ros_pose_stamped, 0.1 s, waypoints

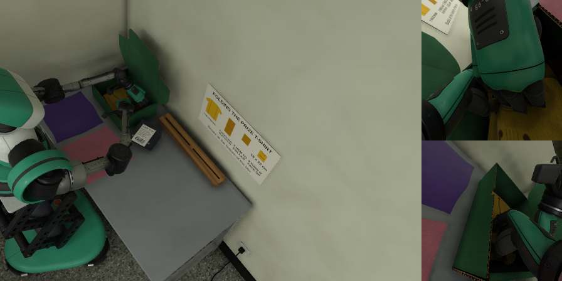R 546 125 41, 17 -1 -99, 29 96 4, 30, tips 15 24 124, 21 70 125, 4 69 125, -13 69 122, -28 72 110. L 646 131 43, 20 6 -98, -29 96 0, 29, tips 15 -25 124, 21 -69 125, 4 -69 125, -13 -69 122, -27 -71 109. Base. Camera -39 -819 1534, 48 30 -82, 74 -64 19
right_pose: {position: {x: 0.5464, y: 0.1245, z: 0.0411}, orientation: {x: 0.147, y: 0.985, z: 0.008, w: 0.085}}
right_gripper: {position: 0.0303}
right_thumb: {thumb_x: 0.0149, thumb_y: 0.0243, thumb_z: 0.1244}
right_index: {index_x: 0.0213, index_y: 0.0699, index_z: 0.1252}
right_middle: {middle_x: 0.0041, middle_y: 0.0694, middle_z: 0.1252}
right_ring: {ring_x: -0.0126, ring_y: 0.0691, ring_z: 0.1218}
right_little: {little_x: -0.0278, little_y: 0.0715, little_z: 0.1096}
left_pose: {position: {x: 0.6458, y: 0.1312, z: 0.0428}, orientation: {x: -0.147, y: 0.983, z: 0.015, w: 0.105}}
left_gripper: {position: 0.0289}
left_thumb: {thumb_x: 0.0151, thumb_y: -0.0252, thumb_z: 0.1243}
left_index: {index_x: 0.0210, index_y: -0.0689, index_z: 0.1254}
left_middle: {middle_x: 0.0041, middle_y: -0.0694, middle_z: 0.1250}
left_ring: {ring_x: -0.0126, ring_y: -0.0690, ring_z: 0.1216}
left_little: {little_x: -0.0274, little_y: -0.0715, little_z: 0.1094}
base: {forward: 0.0000, left: 0.0000, turn_left: 0.000}

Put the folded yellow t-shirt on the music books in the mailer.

right_pose: {position: {x: 0.5465, y: 0.1220, z: 0.0391}, orientation: {x: 0.150, y: 0.985, z: -0.006, w: 0.083}}
right_gripper: {position: 0.0000}
right_thumb: {thumb_x: 0.0179, thumb_y: 0.0533, thumb_z: 0.1144}
right_index: {index_x: 0.0203, index_y: 0.0549, index_z: 0.1212}
right_middle: {middle_x: 0.0041, middle_y: 0.0614, middle_z: 0.1222}
right_ring: {ring_x: -0.0126, ring_y: 0.0641, ring_z: 0.1218}
right_little: {little_x: -0.0279, little_y: 0.0666, little_z: 0.1095}
left_pose: {position: {x: 0.6463, y: 0.1291, z: 0.0408}, orientation: {x: -0.149, y: 0.983, z: 0.001, w: 0.107}}
left_gripper: {position: 0.0000}
left_thumb: {thumb_x: 0.0181, thumb_y: -0.0542, thumb_z: 0.1143}
left_index: {index_x: 0.0200, index_y: -0.0539, index_z: 0.1214}
left_middle: {middle_x: 0.0041, middle_y: -0.0624, middle_z: 0.1230}
left_ring: {ring_x: -0.0126, ring_y: -0.0640, ring_z: 0.1216}
left_little: {little_x: -0.0274, little_y: -0.0665, little_z: 0.1094}
base: {forward: 0.0005, left: 0.0005, turn_left: 0.000}
